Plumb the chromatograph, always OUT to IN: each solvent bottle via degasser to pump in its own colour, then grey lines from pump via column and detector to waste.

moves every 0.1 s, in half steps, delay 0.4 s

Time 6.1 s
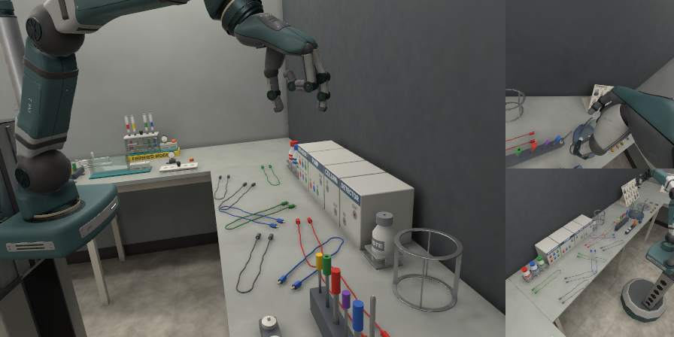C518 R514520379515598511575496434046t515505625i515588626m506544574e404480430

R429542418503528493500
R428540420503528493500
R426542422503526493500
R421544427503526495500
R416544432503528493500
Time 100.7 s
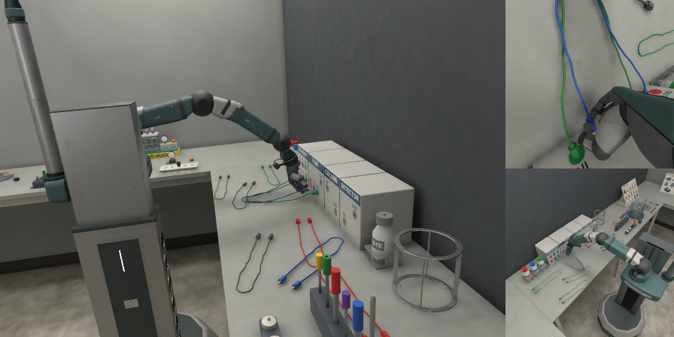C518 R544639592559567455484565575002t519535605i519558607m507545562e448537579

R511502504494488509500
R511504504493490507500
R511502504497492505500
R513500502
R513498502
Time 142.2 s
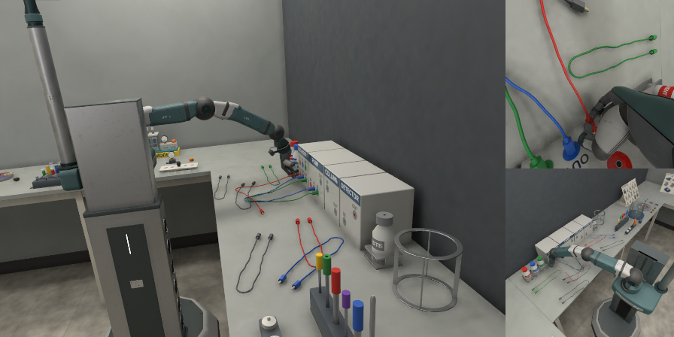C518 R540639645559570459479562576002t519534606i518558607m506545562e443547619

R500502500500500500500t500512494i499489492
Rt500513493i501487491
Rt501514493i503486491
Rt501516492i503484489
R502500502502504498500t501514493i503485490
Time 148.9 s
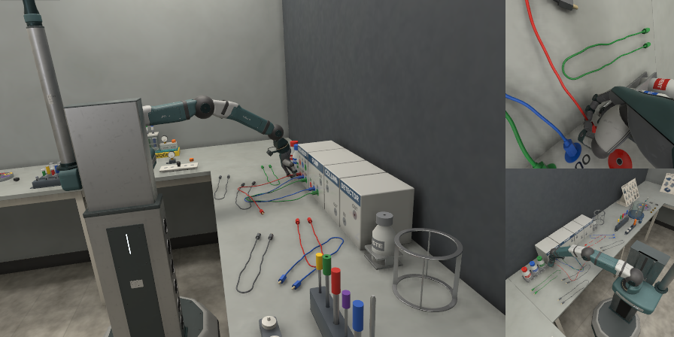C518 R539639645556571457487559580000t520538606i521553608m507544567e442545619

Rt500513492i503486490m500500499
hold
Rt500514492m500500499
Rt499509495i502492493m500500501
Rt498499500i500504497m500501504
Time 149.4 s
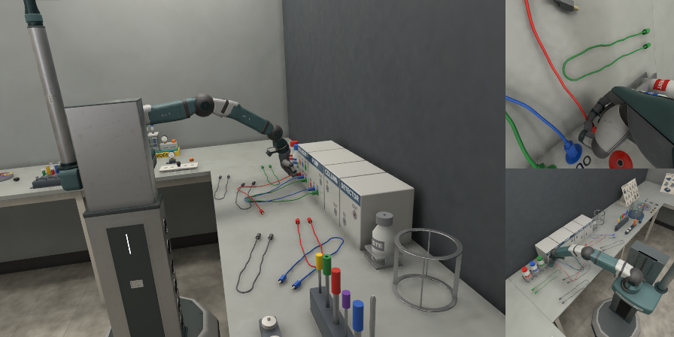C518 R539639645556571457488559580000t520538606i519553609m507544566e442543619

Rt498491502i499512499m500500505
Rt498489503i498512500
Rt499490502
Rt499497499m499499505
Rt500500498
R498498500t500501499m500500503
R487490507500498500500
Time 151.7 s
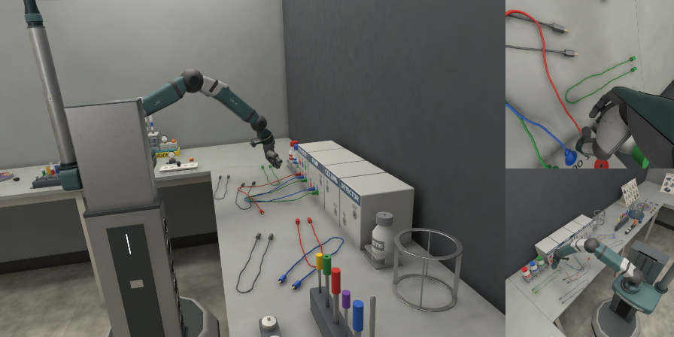C518 R521626646558571459485558580012t517528607i517566608m506544574e434517619

R478510419515534491500
R478510419515534491500
R478510417515534491500
R478510417515534491500
R478510417515534491500
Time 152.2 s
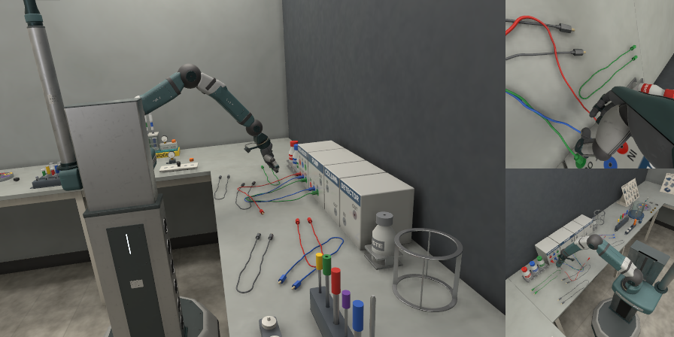C518 R517628630552572454507551586014t517526607i517567608m506544574e432511612

R480512418515534491500
R480514418514532489500
R480514418514532489500
R480514418514534489500
R480516418514534489500
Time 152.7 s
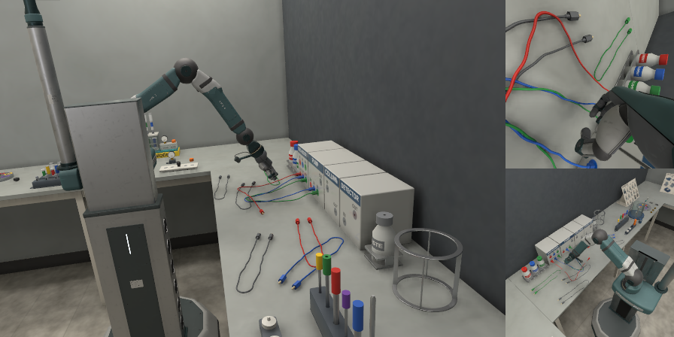C518 R511631609543575449537537585014t517526607i517567608m506544574e432507602

R478518419514534489500
R478518419514532489500
R478518419514532487500
R478518419514532487500
R481518420514532487500
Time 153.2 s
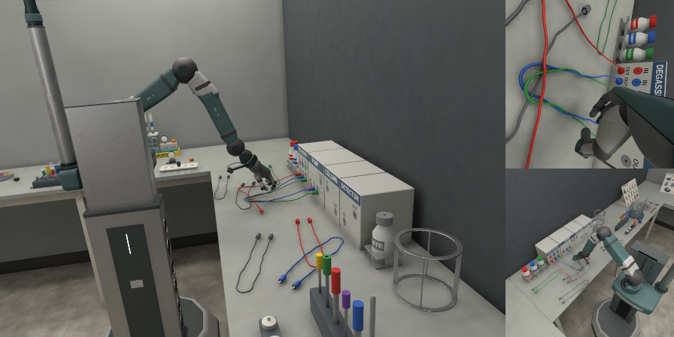C518 R505636589534578448564521574014t517526607i517567608m506544574e433507592

R482516424514530487500
R485514440510524490500
R488510458507516493500
R494504477504508497500
hold
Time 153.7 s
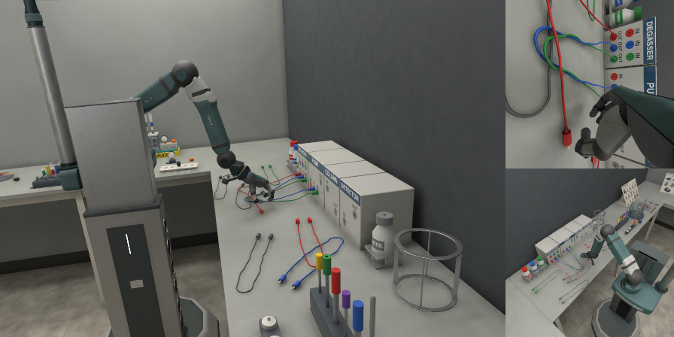C518 R500640569528581449584504554014t517526607i517567608m506544574e435510581

R499500496500500500500
hold
R498502502
R496508509500498500500
R491516518500496500500
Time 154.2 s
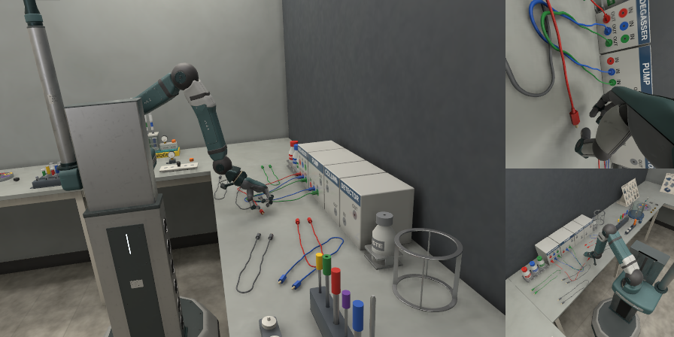C518 R498641563527582449588500547014t517526607i517567608m506544574e435512577

R491520516
R494520511
R497522505
R500520502
R500512502
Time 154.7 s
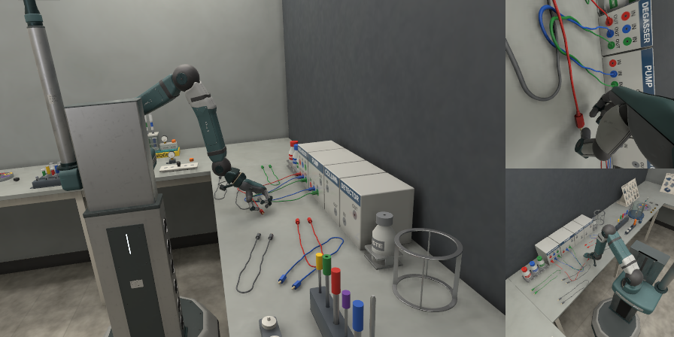C518 R497644566528582450587500549014t517526607i517567608m506544574e437514578

hold
hold
Rt500505500i500495500
hold
Ri501495500
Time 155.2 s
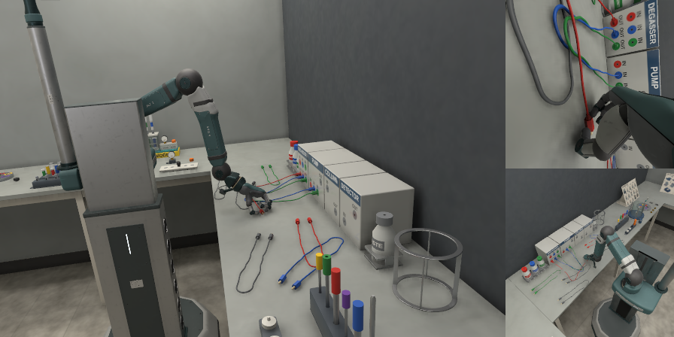C518 R497648566528582450587500549014t517526607i517567608m506544574e438517579

Ri501495500
Rt500501500i500495500
Rt500502500i500495500
Rt501502498i501497498
Rt502512493i503489493m500500497
Rt503520488i504482488
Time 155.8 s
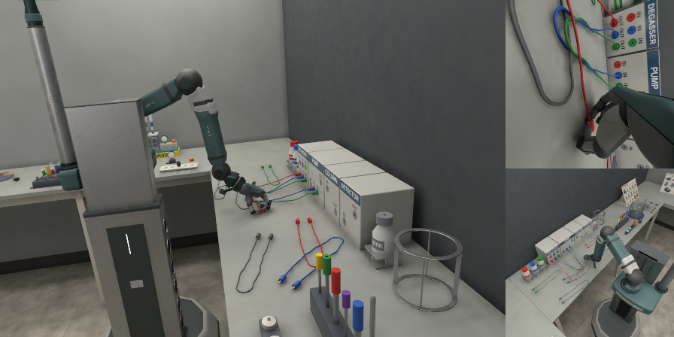C518 R497648566528582450587500549006t517531607i518561608m506544574e438517579

Rt502517490i502485491m500500497
Rt502516492i501486493m500500497
Rt501511496i501490496m500500497
Rm500500497
Rt502513493i502487493m500500497
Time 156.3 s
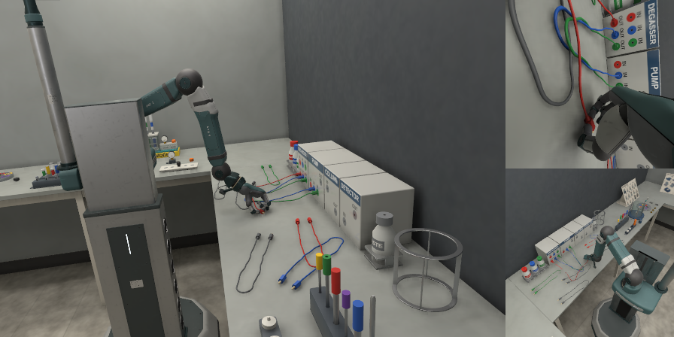C518 R496648566528582450587500549002t518534605i520557606m506544572e438517579

Rt502509495i502491495m500500497
R502498500t501509495m500500497
R500478500m500500497
R502458502498498500500
R508450509494492503500m500501498
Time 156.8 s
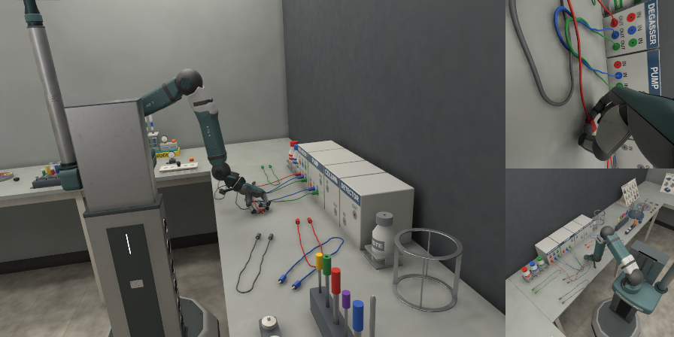C518 R496648566528582450587500549002t518534606i518558607m507544567e438517579

R517458517489486508500
R527478525486478513500
R532492531483472516500
R533500534481470516500
R533500536481470516500
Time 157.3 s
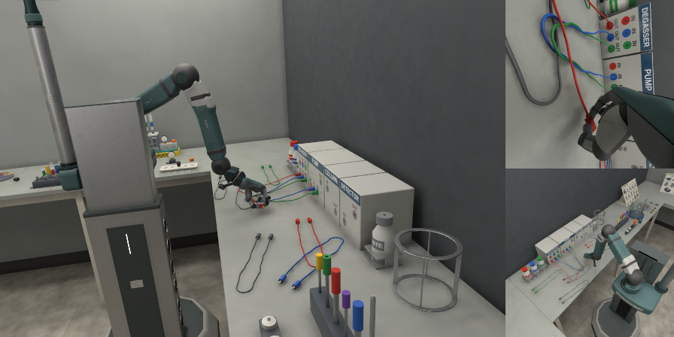C518 R498640568528581449585503552002t518534606i520558607m507545563e434509580

R533502536481468516500t501511494i501489494
R535502536481468516500t501509495i501490495
R536502538483468516500t501511494
R534500538483468516500t501510495
R533500536482468514500t502512494i502488494
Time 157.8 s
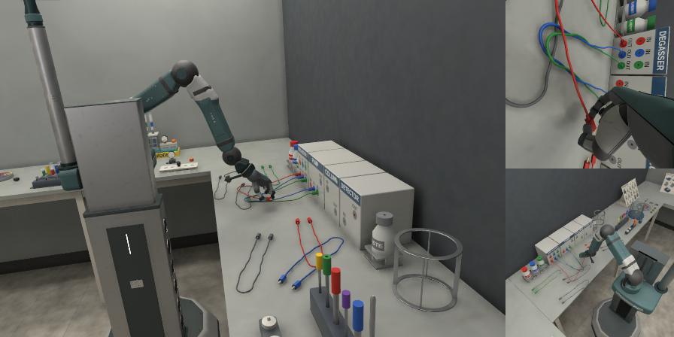C518 R506638575531576443568524569002t518534606i520558607m507545563e435510586

R533500536484468513500t502514492i502486492
R533500536484468513500t502517490i501484490
R533500536484466513500t503519488i500483488
R535502536484466513500t503521486i503481486
R535502536485466515500t503522486i504480486
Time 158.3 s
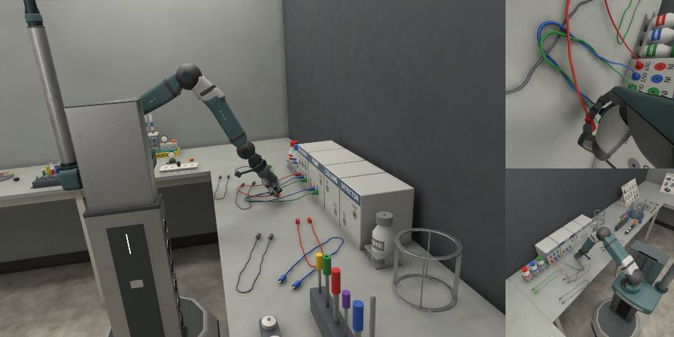C518 R515639584538571441542544580002t518534606i522557607m507545563e437514591

R533500534487466515500
R533500534486466513500
R535500536486466513500
R537500534488468512500
R542500531490472512500
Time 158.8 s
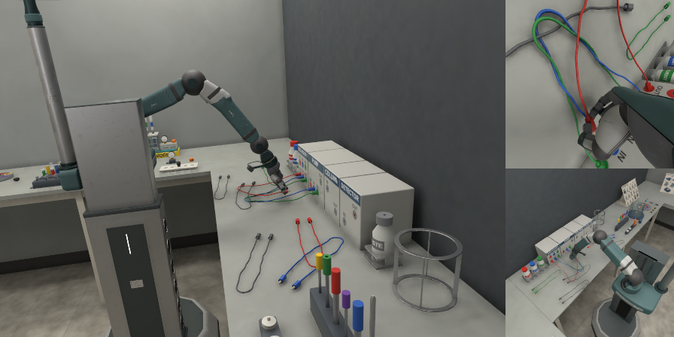C518 R525639593547568444510559580002t519535606i519557607m507545563e441521596

R548500526493478507500
R548500517497488505500
R543500510
R527500505500498500500
R511500502
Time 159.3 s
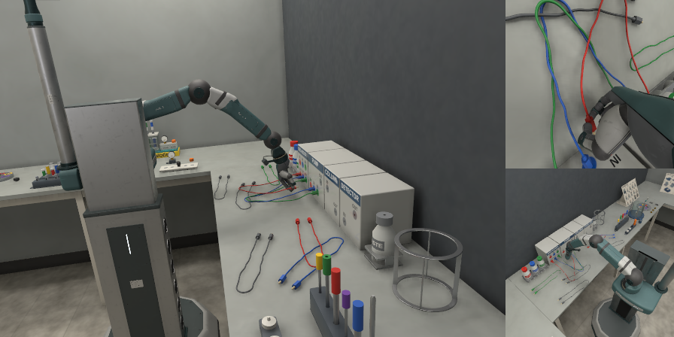C518 R535639602554568451481567572002t519535606i519557607m507545563e444532600

Rt502518489i504482488
Rt501514492i503486491m500501498
Rt500510495i502489494
Rt500508496i502491495m500500499
R504500501500498500500m500500501
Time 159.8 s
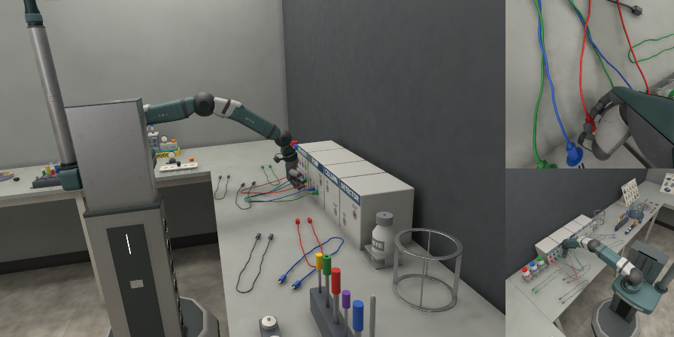C518 R542639604555569452477567570002t519535606i519557607m507545563e446540601

R513502502498494502500
R514502501497492505500
hold
hold
hold
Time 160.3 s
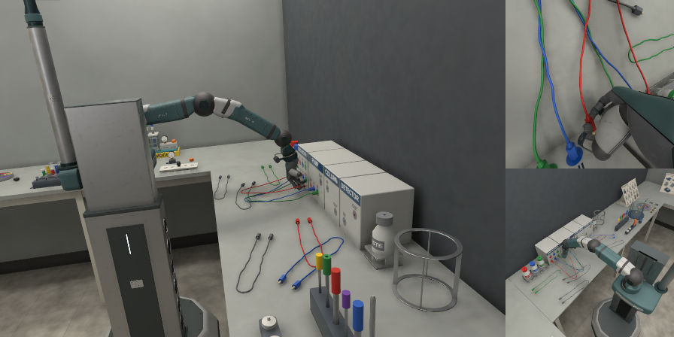C518 R543639604555568452477567570003t518534606i519557607m507546562e446542601

hold
R502500502501502494500
R504498501502504489500
R506498501502504491500
R508498500503504493500
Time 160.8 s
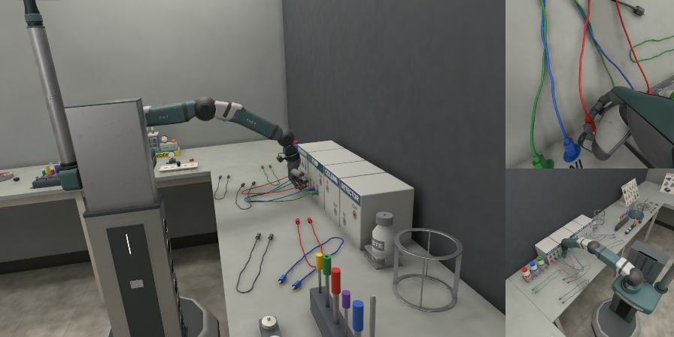C518 R544639605555569453474568569003t518534606i519557607m507546562e447545601

R509500502
R509498502
hold
hold
Rt501512493i502488493m500499501
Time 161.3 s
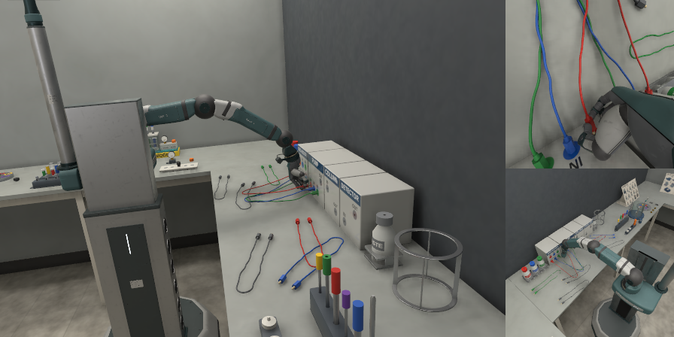C518 R546639605558566453480568571003t518534606i519557607m507546562e447543601

Rt501514492i502486491
Rt502518490i504483489
R506498501t502520488i504481487
R511498502t502522486i504480485
R511498502
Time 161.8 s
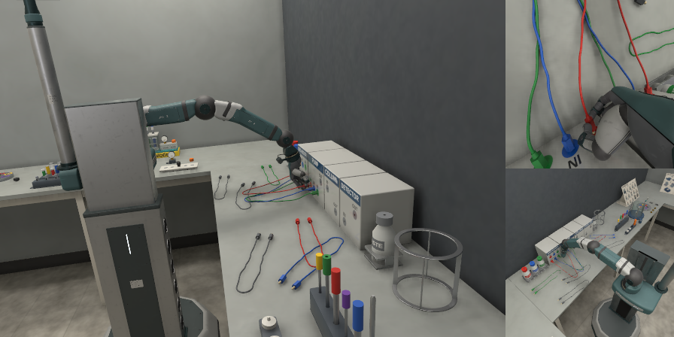C518 R547639605558566453480568571002t518534606i518557607m507545563e447544601

R511496502
Ri504479485
hold
hold
R504498501t500511494i502488493
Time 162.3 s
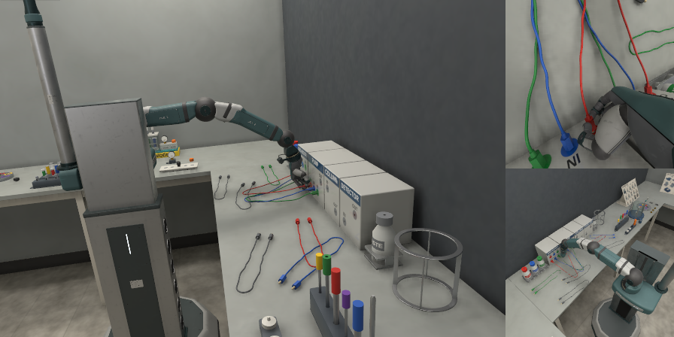C518 R548639605558566453480568571001t519535606i519558607m507545563e447546601

R502500502t499500500i500499500
Rt500498500i500502500
R500500500t500496501i500504500
R489500498502504498500t500496500i500503500
R477500498503508495500
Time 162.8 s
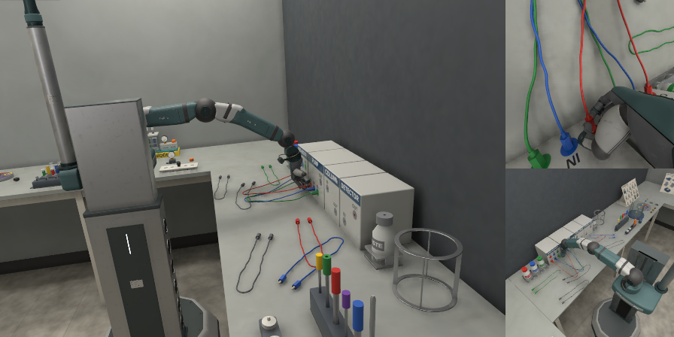C518 R548639605558566453480568571002t519535606i519558607m507545563e447546601

R475498499505510495500i499502500m500499502
R482500499505508495500t499500500i499502500m500499506
R490500500504506497500t498500500m500498507
Rm500499507
R498498500500500500500m500500505
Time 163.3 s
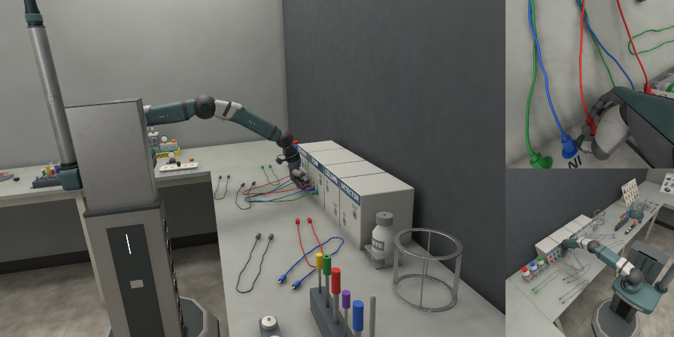C518 R545639605558566452484567572009t520530606i519562608m507545563e446539601

R500500500t499505500i500495500m500501504
Rt500505500
Ri500495500
Ri500495500
Rt500501500i501495500
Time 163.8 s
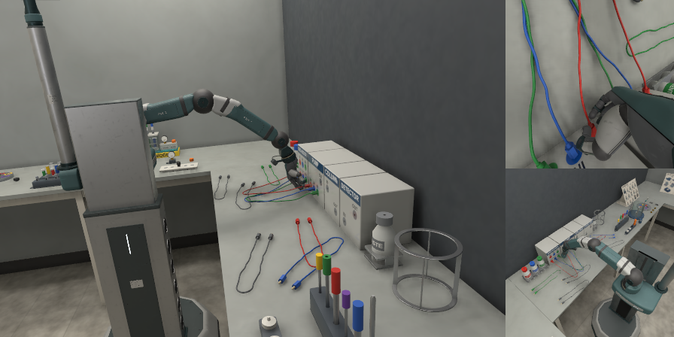C518 R543639605558565451488566574008t518530606i518564608m507543573e446537601

Rt500502500i501495500
Rt500503500i501495500
Rt500503500i500495499
Rt500502499i500497498
Rt501508495i502492494m500500497
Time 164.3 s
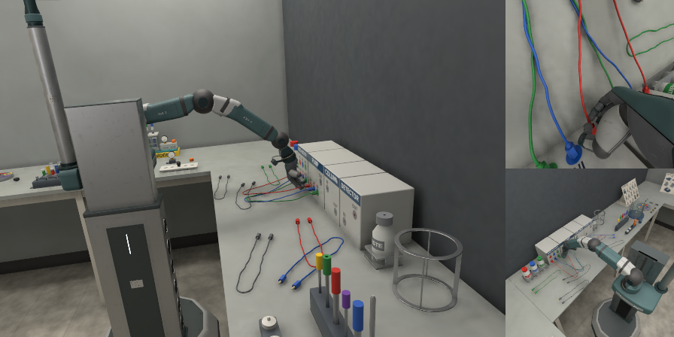C518 R544639605558565451488566574000t518535606i519555608m507544574e446537601

Rt502514492i503487491
Rt502515491i502485490m500500497
Rt501511494i501489493m500500497
Rt501507497i501493496m500500497
Rt500504499i501496498m500500497
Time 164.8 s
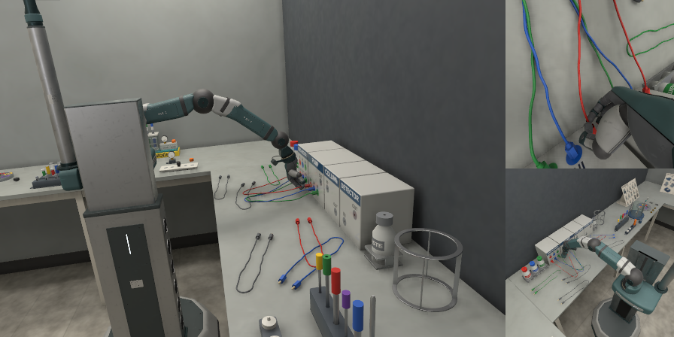C518 R544639605558565451488566574000t518537606i521552607m507544573e446537601

Rt500503499i500497498m500500497
Ri499496498
Rt500505498i500495497
Ri501494497
R504498499t500506497i501493496m500500501
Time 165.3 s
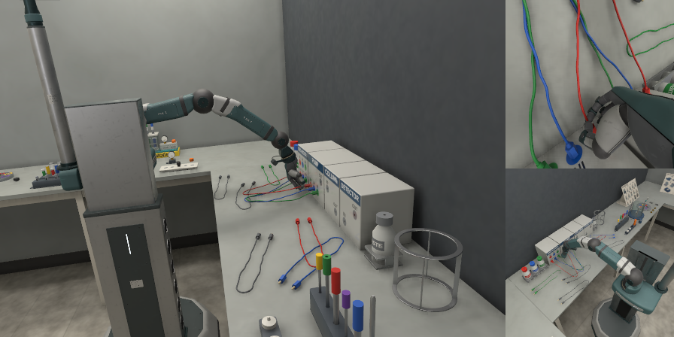C518 R543639605558565451488566574000t518537606i521552608m507544568e446537601

R510498500
R514496501t501507497
R519496503t501508496i502492495
R521496502
R520498500t501509496i502491495
R518496501
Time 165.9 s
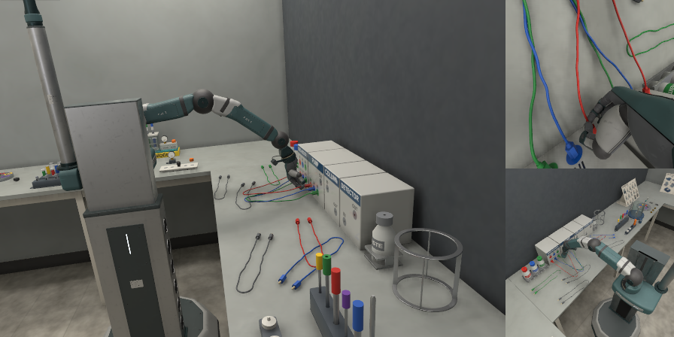C518 R544639605558565451488566574000t518537606i519552608m507544567e446538601

hold
Rt500510495i502490494m500500499
hold
Rt500511495i502489493
R510496500
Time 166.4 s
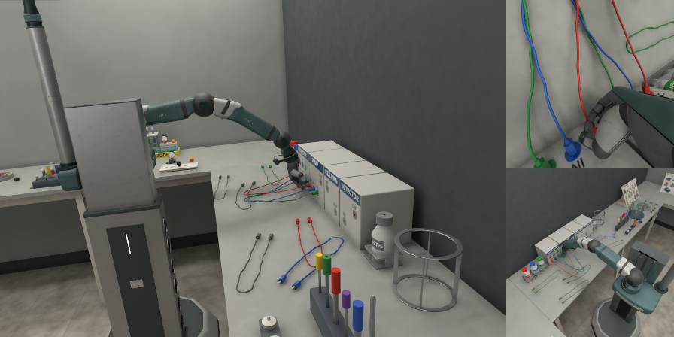C518 R546639605557566451487566574000t519537605i519552608m507544567e446541601

R502498500t500512494i502488492m500501499
R496500501
Rt500513494i502487492
hold
Rt501514493i503486491m500500499
R500500500
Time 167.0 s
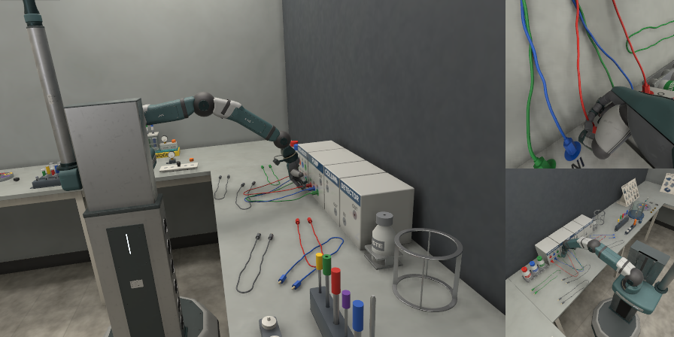C518 R545639605558565451488566574000t519538605i520552607m507544566e446539601

Rt501515491i503485489m500500498
hold
Ri503486490
Rt499507496i501495494m500499503
Rt499496501i499507499m500500506
Rt498490502i498513500m499499509
Rt498489502i498513500m499500507
Rt499492501m500500505
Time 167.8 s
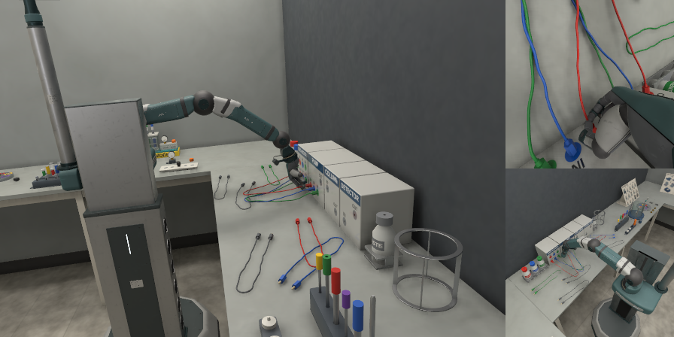C518 R545639605558565451488566574000t519538605i519552608m507544564e446539601

Rt500498499i500503500m500500502
hold
R494496503t500501500
R483488509i500499500
R472478513500498500500
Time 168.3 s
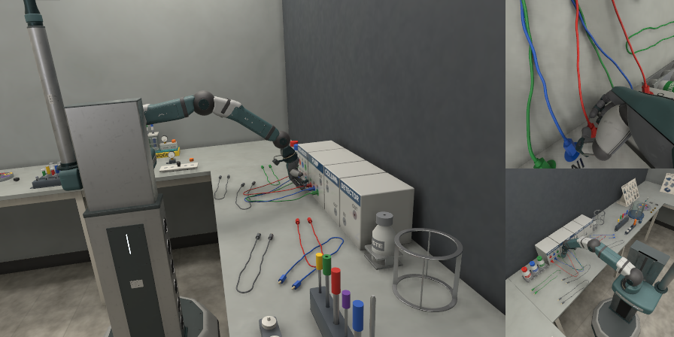C518 R545639605558565451488566574013t517527607i517567607m506544574e446539601

R463470511
R456468506500498500500
R445464498
R442464493
R452470493
